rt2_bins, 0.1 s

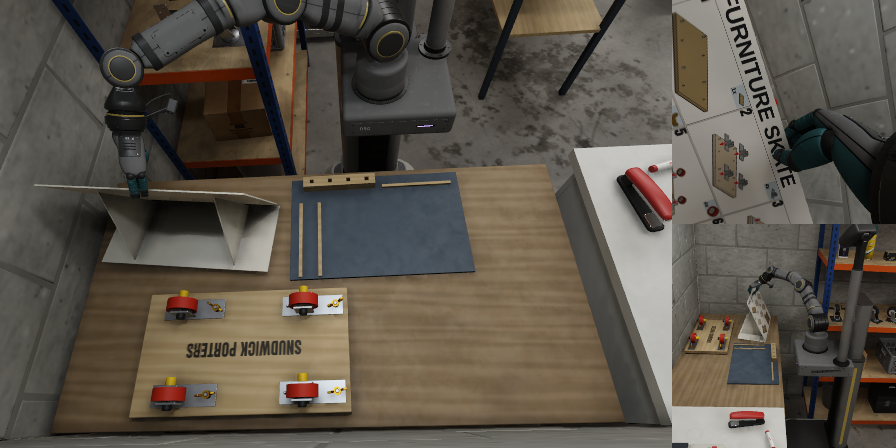R 443 -495 266, 15 -33 -93, 98 21 8, 0, tips 11 39 102, 20 51 105, 5 49 105. Base. Camera 844 -85 890, -44 -4 -90, 1 100 -5

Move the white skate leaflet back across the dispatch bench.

0 129 128 128 129 128 129 255 128 128 128 128 128 128 128 128 128 128 128 128
